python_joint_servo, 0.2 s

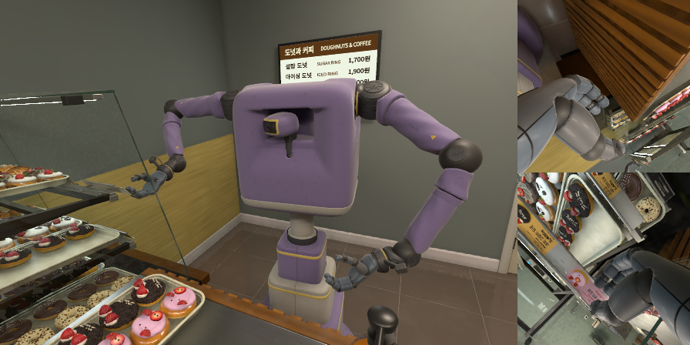R joints 73 97 -121 126 -51 -47 -58, 392 -480 1133, 92 0 38, 38 -16 -91, 18, tips 16 24 105, 26 57 107, 7 57 107. L joints 57 48 -126 84 -131 -44 4, 373 185 931, 34 -87 36, -12 34 93, 53, tips 17 -6 105, 26 -75 106, 7 -75 106. Torso joints 504. Camera 1048 269 1422, -88 -38 -29, -38 92 -6
right.servo_j([1.275, 1.690, -2.104, 2.200, -0.888, -0.824, -1.012])
right.gripper.move(0.018)
right.move_thumb(0.016, 0.024, 0.105)
right.move_index(0.026, 0.057, 0.107)
right.move_middle(0.007, 0.057, 0.107)
left.servo_j([0.996, 0.846, -2.205, 1.469, -2.285, -0.769, 0.067])
left.gripper.move(0.053)
left.move_thumb(0.017, -0.006, 0.105)
left.move_index(0.026, -0.075, 0.106)
left.move_middle(0.007, -0.075, 0.106)
torso.move(0.504)

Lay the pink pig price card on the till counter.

right.servo_j([1.210, 1.567, -2.170, 2.058, -1.166, -1.004, -0.789])
right.move_thumb(0.016, 0.023, 0.105)
right.move_index(0.026, 0.056, 0.106)
left.servo_j([0.984, 0.833, -2.204, 1.444, -2.284, -0.781, 0.070])
left.move_thumb(0.017, -0.006, 0.106)
left.move_index(0.026, -0.074, 0.106)
torso.move(0.509)
